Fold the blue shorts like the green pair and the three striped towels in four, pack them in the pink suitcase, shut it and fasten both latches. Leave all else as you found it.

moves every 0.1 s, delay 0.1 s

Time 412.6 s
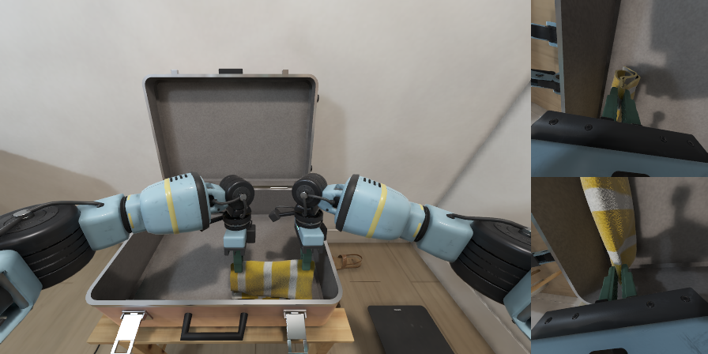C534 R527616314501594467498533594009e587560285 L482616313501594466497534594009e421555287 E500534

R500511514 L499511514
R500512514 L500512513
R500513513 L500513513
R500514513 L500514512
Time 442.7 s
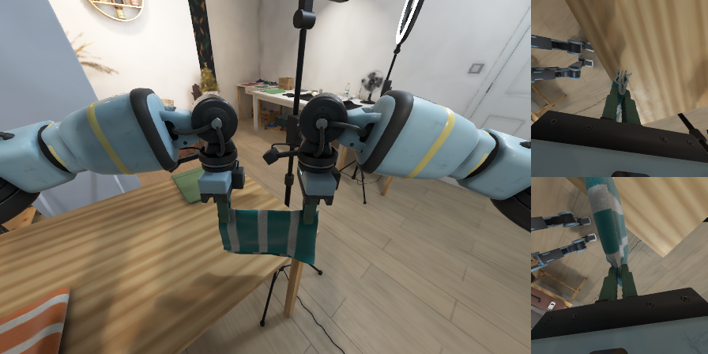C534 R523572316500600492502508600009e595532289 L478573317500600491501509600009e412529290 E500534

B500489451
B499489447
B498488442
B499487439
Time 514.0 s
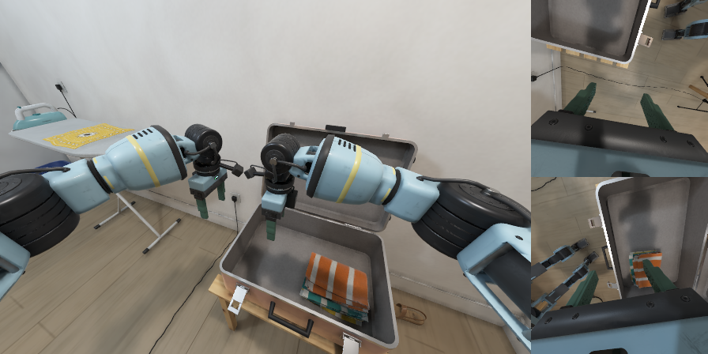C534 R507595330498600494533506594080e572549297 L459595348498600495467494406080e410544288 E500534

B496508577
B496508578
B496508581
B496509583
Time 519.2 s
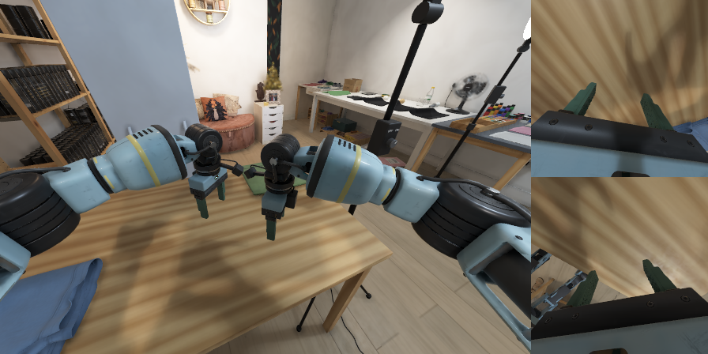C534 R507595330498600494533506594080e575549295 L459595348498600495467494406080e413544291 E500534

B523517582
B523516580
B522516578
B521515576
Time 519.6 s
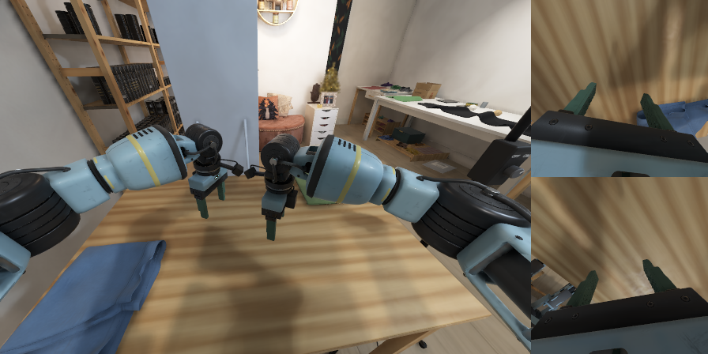C534 R507595330498600494533506594080e576549295 L459595348498600495467494406080e413544291 E500534

B520514571
B518513566
B517512561
B516511556
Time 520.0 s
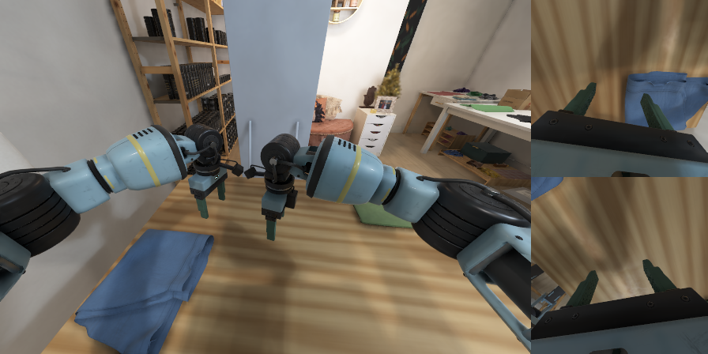C534 R507595330498600494533506594080e576549295 L459595348498600495467494406080e413544291 E500534

B514510549
B512508542
B510507536
B508505528
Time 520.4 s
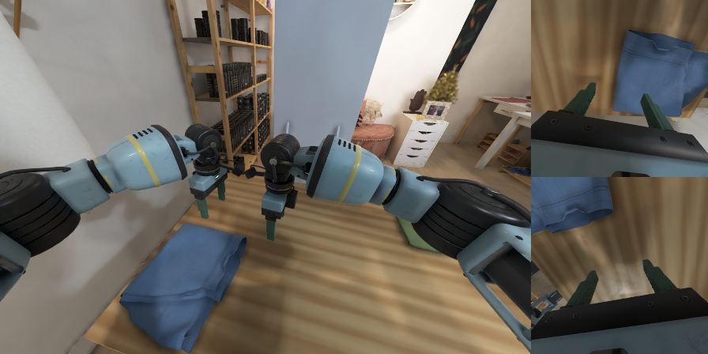C534 R507595330498600495533506594080e574549296 L459595348498600495467494406080e412544290 E500534

B506504520
B504502513
hold
hold
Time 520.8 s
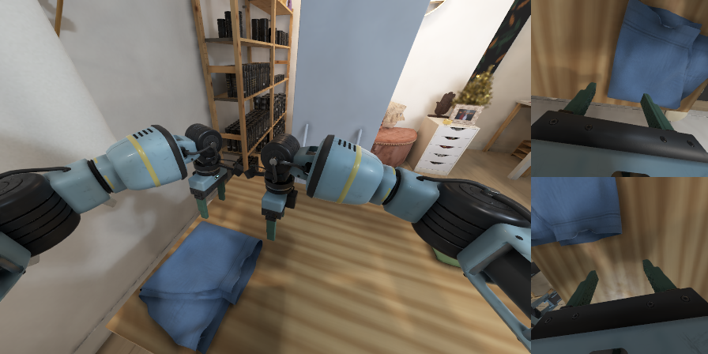C534 R507595330498600495533506594080e576549295 L459595348498600495467494406080e413544291 E500534

hold
B500500501 E495500
E484500
E475500
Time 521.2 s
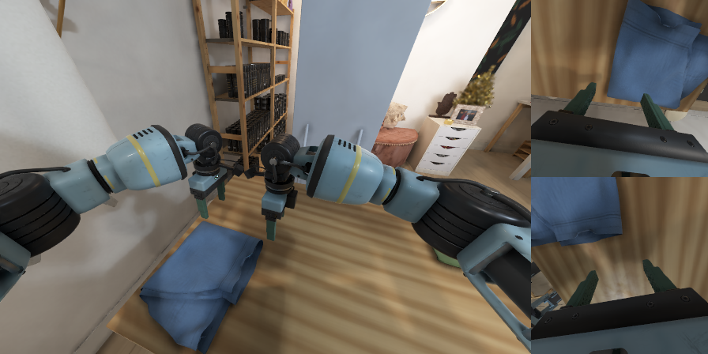C534 R506595330498600495532506595080e575549296 L458595348498600495468494405080e413544290 E500534

E477500
hold
hold
hold
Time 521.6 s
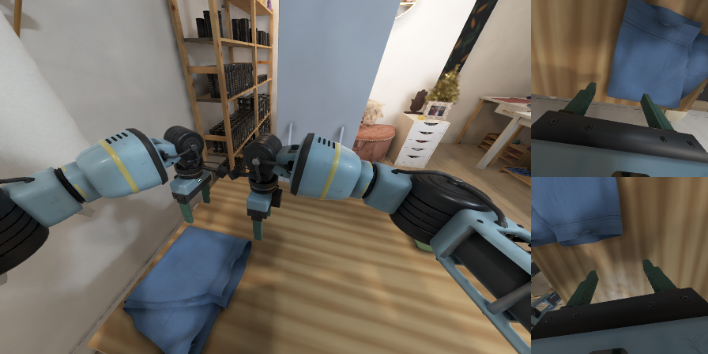C534 R497595330499600494524506597080e569549302 L447595343498600494476494403080e407544282 E495534

hold
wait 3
E511497
E535491
E568483
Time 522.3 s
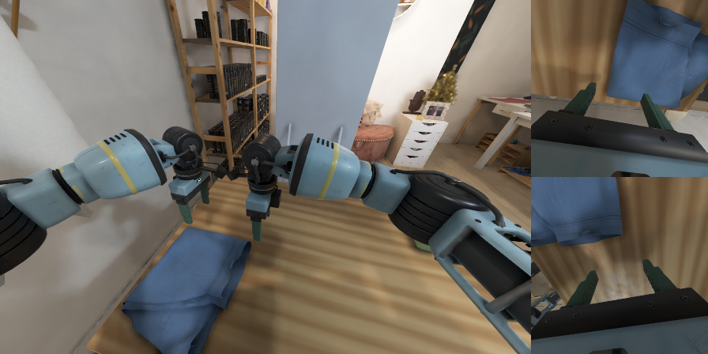C533 R501595330498600495528506596080e572549299 L452595345498600494472494404080e410545286 E497534

E601476
E628469
E646465
E652463
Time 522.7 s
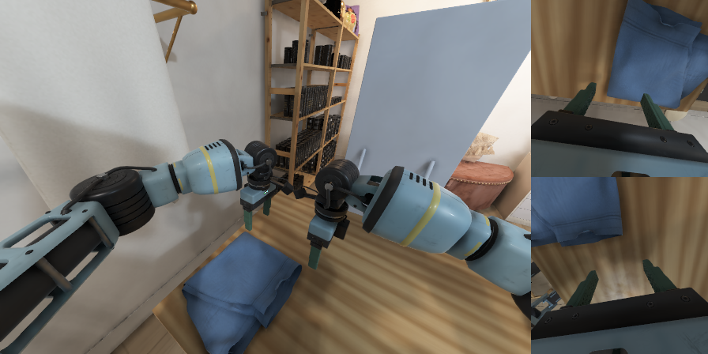C528 R542597321496600496563506577080e595551265 L503598354496600496437494423080e441547316 E520528

E647465
E632468
E605475
E571483
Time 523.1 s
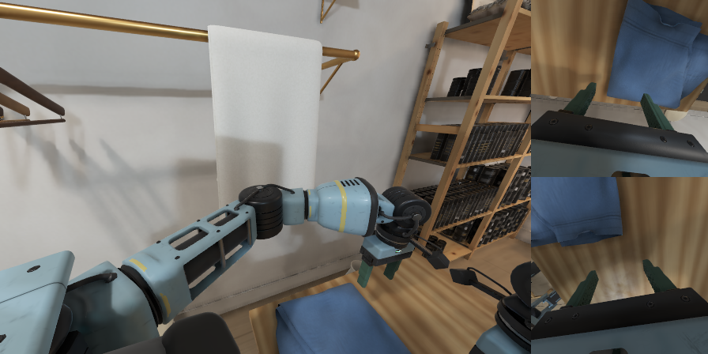C519 R590601279495600499596506527080e601555203 L578601329494600499404494473080e505551334 E555520

hold
hold
hold
hold
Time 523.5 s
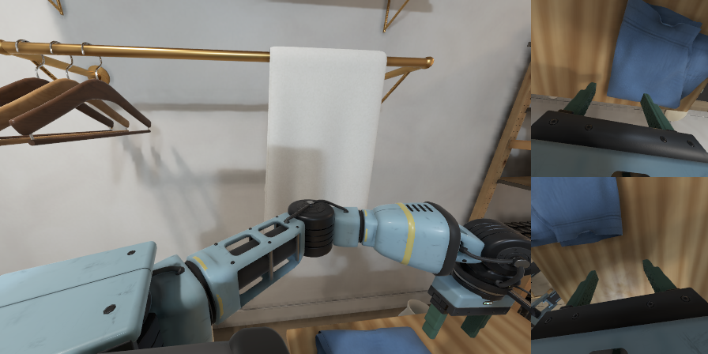C517 R599602262494600500599506509080e595556185 L595603313494600500401494491080e525552331 E566517

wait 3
E493501
E472506
E441513
E408520
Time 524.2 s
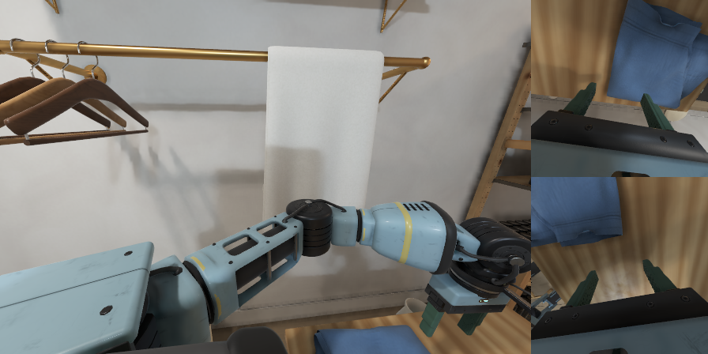C517 R598602264494600499599506512080e596556187 L593602315494600500401494489080e521552332 E564518

E379526
E360530
E353532
E359531
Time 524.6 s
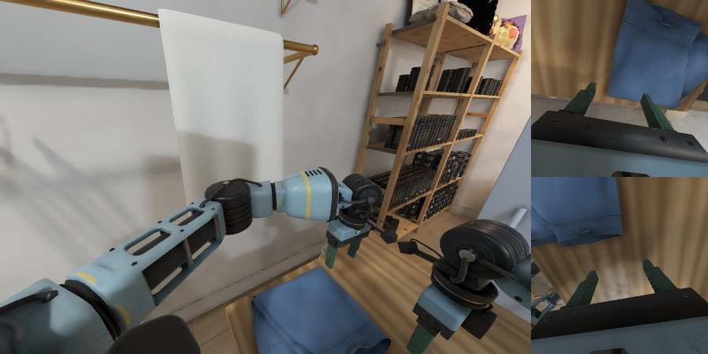C524 R563599308495600497579506561080e602553242 L533599350495600497421494439080e464549327 E533524

E376527
E404521
E439513
hold
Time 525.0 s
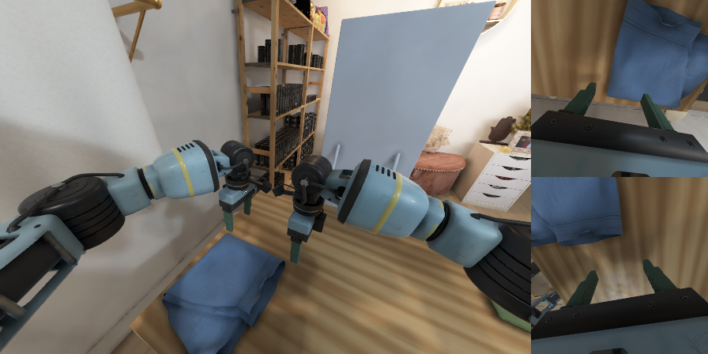C530 R514596329498600495539506592080e580550289 L467597350497600495461494408080e418546296 E504531

hold
hold
hold
hold
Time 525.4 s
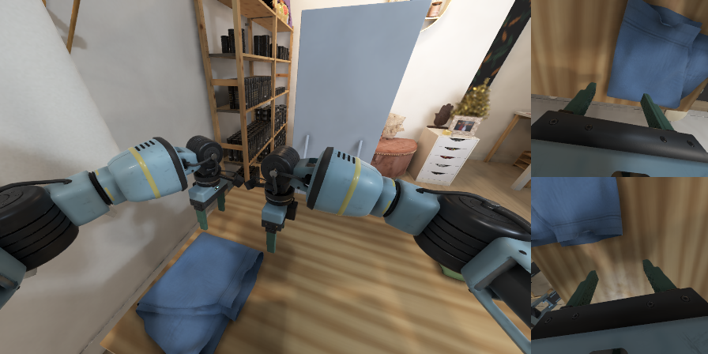C531 R507596329498600495533506594080e576550295 L459596347498600495467494406080e413546290 E500532

hold
R499501503501493500490 L497501497501493500490
R497502505501487500500 L494502493501487500500
R496502506501484500500 L492503491501484500500
R496502507501484500500 L493503492502484500500
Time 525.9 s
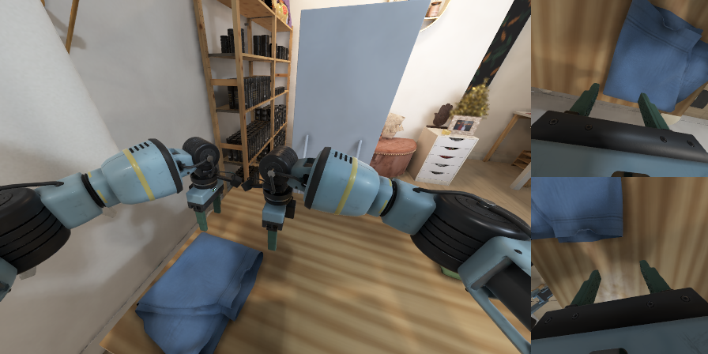C531 R506597331499600495518505598070e574550295 L457597345498600495482495402070e409546289 E500532

R497503507502484500500 L494502492502484500500
R497503507502484500500 L494502492501484499500
R497503507501483500500 L493502492501484499500
R497502507501484500500 L492502492501484500500
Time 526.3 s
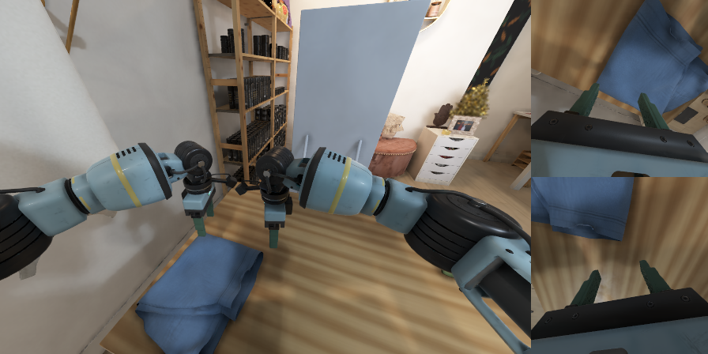C531 R505598334499600497497503600070e572550295 L454598342500600497503497400070e405547287 E500532

R497502507502484500500 L493502492502484500500
R497502507502484500500 L494503492502484500500
R497503506501484500500 L494503491501484500500
R497502506501485500500 L494502492501485500500
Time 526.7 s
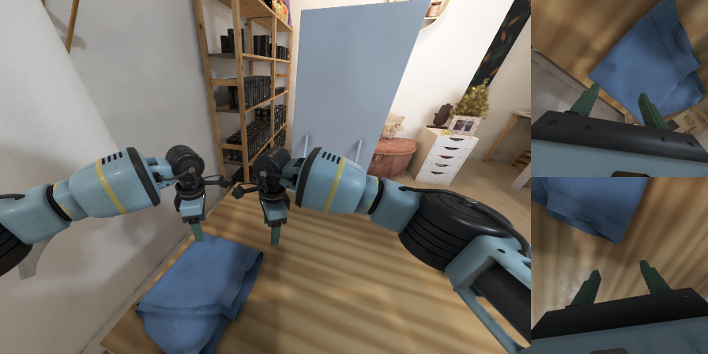C531 R503599337500600499473501596070e569550296 L451599339500600500527500404070e399548284 E500532

R498502504501491500500 L496501496501490500500
hold
L500500500
hold
hold
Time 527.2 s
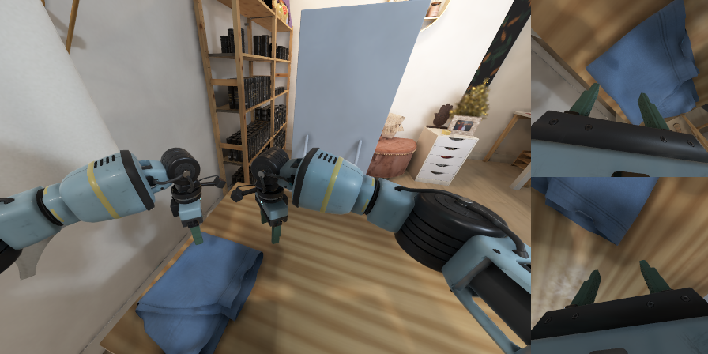C531 R503599338500600500462500593070e568550296 L450599337500600500538500408070e396549283 E500532

R502500500 L501500500
R504500499 L504500500500501500500 B501501503
R507500499500501500500 L507500501500502500500 B501501505
R508500499500502500500 L509500502 B501501508
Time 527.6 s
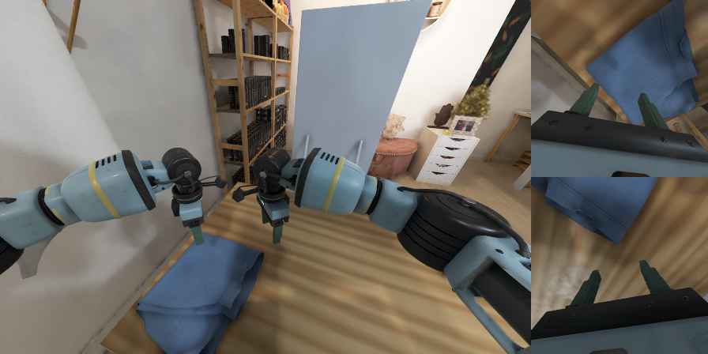C531 R504599338500600500462500593070e569550295 L451599337500600500537500407070e397549283 E500532

R511500498500502500500 L512500502500502500500 B502501510
R514499497500502500500 L514500501500503500500 B502502512
R516500497500503500500 L516500502500503500500 B502502513
R518500496500504500500 L517500502500503500500 B503502515
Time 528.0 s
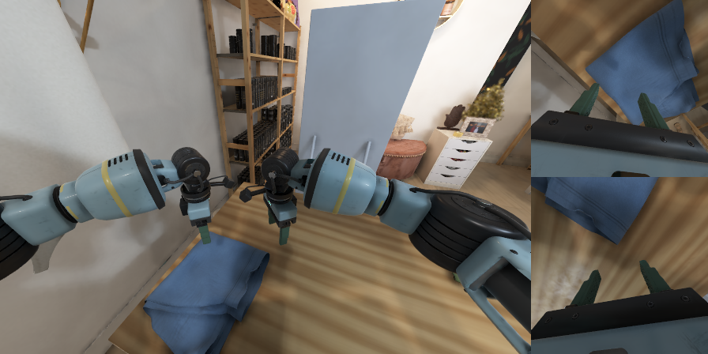C531 R510599337500600500466500594070e576550295 L457599338500600500534500406070e402549286 E500532

R520500495500504500500 L520500501500503500500 B503503517
R521501495499504500500 L522500502500503500500 B503503519
R522501494499504500500 L523500502500504500500 B503503520
R524500493500504500500 L524500501500505500500 B504503521
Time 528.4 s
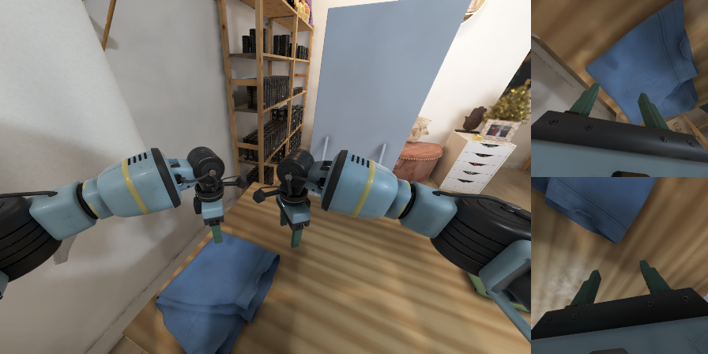C531 R519599335500600500472500596070e585551293 L467599339500600500529500404070e409549289 E500532

R526500493500504500500 L526500500500505500500 B504504522
R526500492500504500500 L527500500500504500500 B504504523
R526500491500505499500 L528500500500504500500 B504504524
R526499490500505499500 L528500499500505500500 B504503524
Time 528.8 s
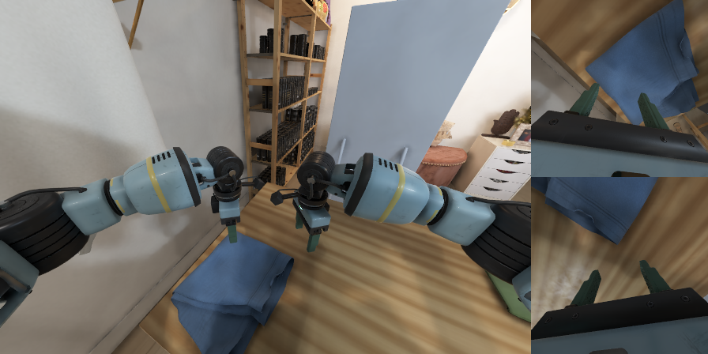C531 R529599332500600500477500597070e594551289 L476599339500600500523500403070e417549292 E500532

R527500490500505500500 L528500499500505500500 B504503524
R527500490500505500500 L528500499500505500500 B504504524
R526500489499505500500 L528500498500505500500 B504504524
R524500489499504500500 L526500497500505499500 B504504524
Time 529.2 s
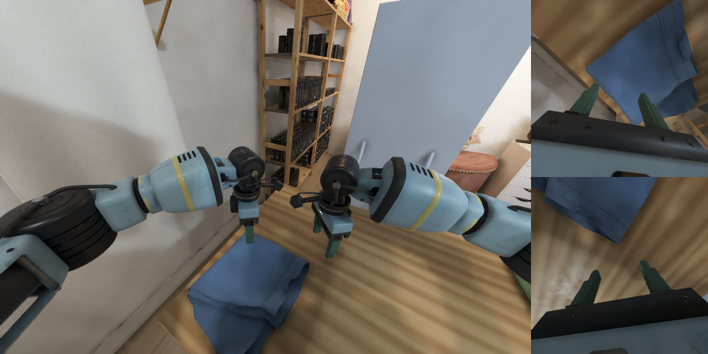C531 R540599328500600501485499599070e605552285 L489599339499600500515500401070e427548294 E500532

R524500489500504500500 L526500497500504499500 B504504523
R523500489500504500500 L526500497500504500500 B503503522
R522500489500504500500 L525500496500505500500 B503503521
R521500489500504500500 L523500496500504500500 B503503520
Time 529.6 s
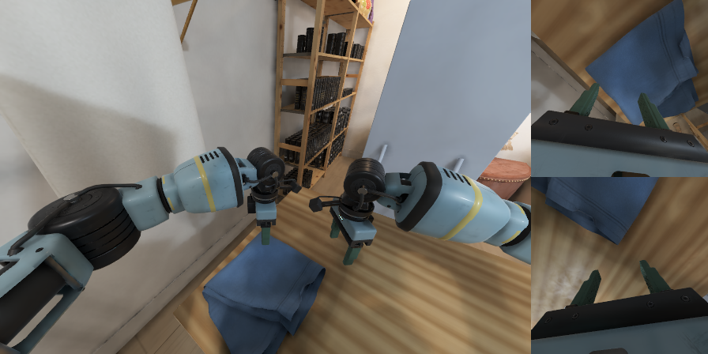C531 R550599323500600500491500600070e614552279 L500599338500600500509500400070e437548294 E500532

R519500490500504500500 L521500496500503500500 B503503518
R517500491499504500500 L519500496501503500500 B503503517
R515500491499503500500 L517500496501503500500 B503502515
R513500492500503500500 L515500497500503500500 B503502513
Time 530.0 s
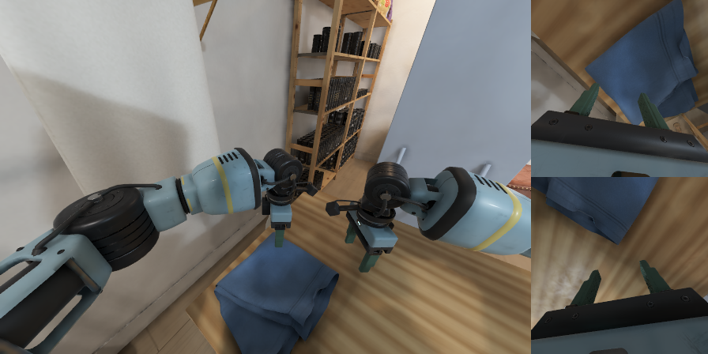C531 R559599319500600500497500600070e622552273 L509599336500600500503500400070e446548294 E500532

R511500493 L513500497500503500500 B502502512
R510500495500502500500 L510500498500502500500 B501501510
R507500495 L507500498500501500500 B501501507
R505500496500501500500 L506500498500501500500 B501501505
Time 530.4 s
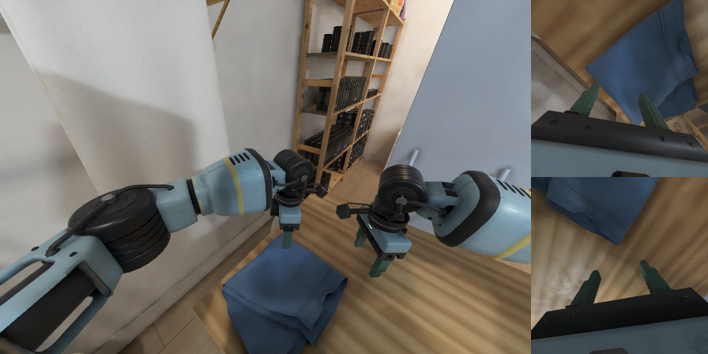C531 R563599316500600500500500600070e625552269 L514599335500600500500500400070e450548294 E500532

R503500498 L504500499
R501500500
hold
hold
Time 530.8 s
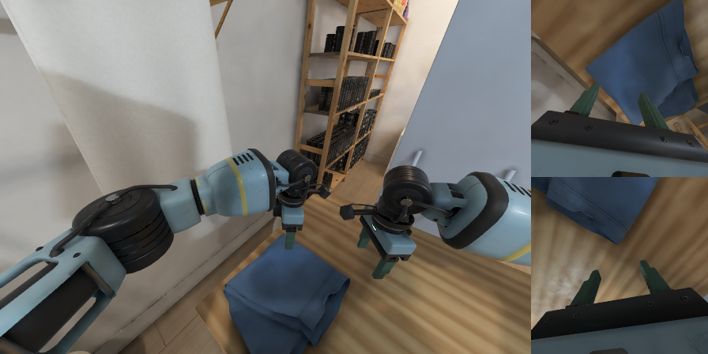C531 R564599316500600500500500600070e626552269 L515599335500600500499500400070e451548293 E500532

hold
hold
R500499500 L500499500
Re500504501 Le499503501
Re501508502 Le499506502
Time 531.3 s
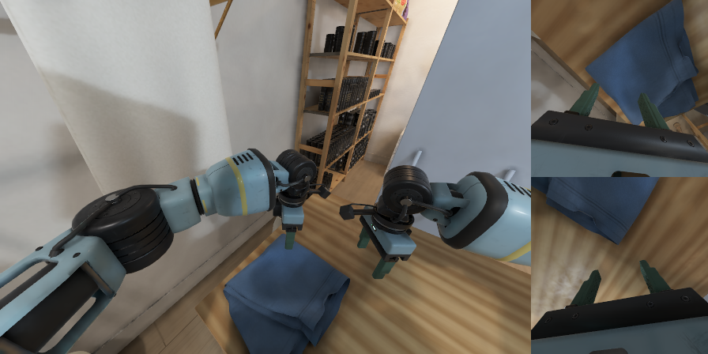C531 R564599316500600500500500600070e626552269 L515599335500600500500500400070e451548293 E500531

Re501510502 Le499508503
R500499500e500507502 L500499500e499505502
R500500500e500505501 Le501504502
hold
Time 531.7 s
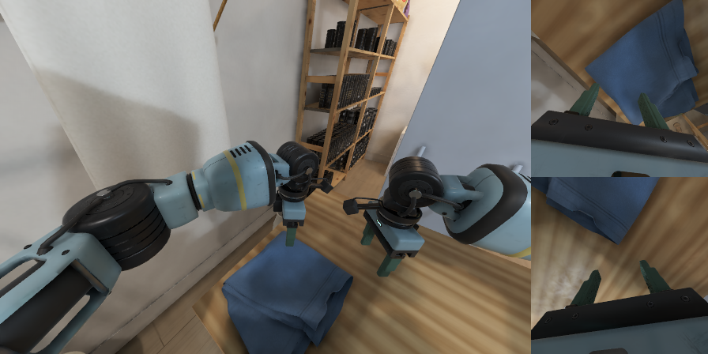C531 R564593314500600500500500600070e626550268 L515593333500600500499500400070e450545293 E500532

hold
hold
hold
R489502508499495500500 L492502495499495500500
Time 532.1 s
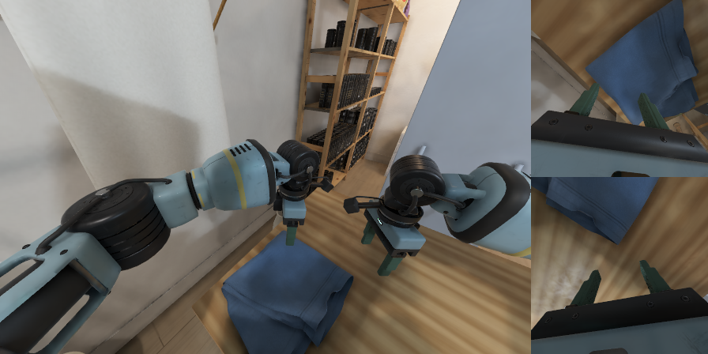C531 R564593314500600500500500600070e626550268 L515593333500600500499500400070e450545293 E500532

R478504516499489499500 L485504491499489499500
R472505519498487499500 L480505490499487499500
R472504519498487499500 L480505489498487499500
R474504519499487499500 L482504488498487499500
